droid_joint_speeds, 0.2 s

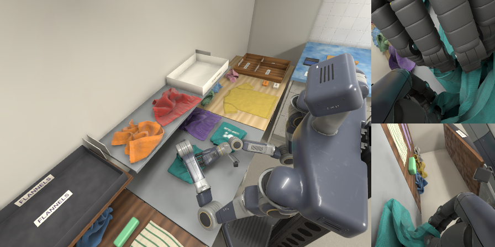R joints -12 -1 -16 105 38 -37 -79, 459 69 89, 71 24 -66, 9 90 42, 1, tips 15 41 123, 21 57 125, 4 56 125, -13 51 122, -27 53 110. L joints 21 42 -49 84 43 -75 -78, 577 61 90, 58 15 -80, 10 96 25, 0, tips 17 -43 122, 22 -58 125, 4 -57 125, -12 -52 122, -28 -54 109. Torso joints 579. Base. Camera 151 533 978, 43 -56 -71, -84 -54 -8

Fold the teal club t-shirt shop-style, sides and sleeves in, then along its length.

[0.18, -0.15, 0.23, 0.06, 0.59, -0.26, -0.53, 1.00, 0.000, 0.000, 0.000, 0.000, 0.000, 0.000, 0.000, 0.000, 0.000, 0.000, 0.000, 0.000, 0.000, 0.000, 0.000, -0.27, 0.15, -0.15, -0.16, -0.12, 0.03, 0.38, 1.00, 0.000, 0.000, 0.000, 0.000, 0.000, 0.000, 0.000, 0.000, 0.000, 0.000, 0.000, 0.000, 0.000, 0.000, 0.000, 0.005, 0.000, 0.000, 0.00]
